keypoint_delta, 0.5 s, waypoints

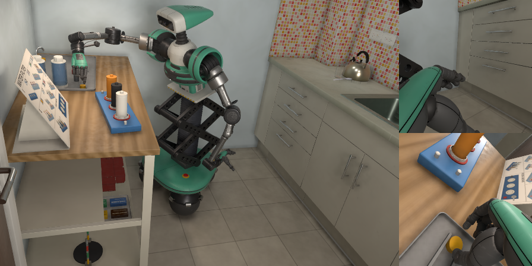R -540 641 1672, -1 100 0, 41 0 -91, 22, tips 15 21 124, 16 73 125, 6 43 74, -10 40 66, -21 39 59. L 345 1099 1752, 79 55 28, -3 48 -88, 96, tips 15 12 123, 21 -106 124, 4 -106 125, -13 -107 122, -28 -104 102. Base. Camera 1532, 6 47 88, 99 -12 0

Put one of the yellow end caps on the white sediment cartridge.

R495528502504501489495500508t499509500i499494500m500500500r500500499l499500500 L500500500 B500500500
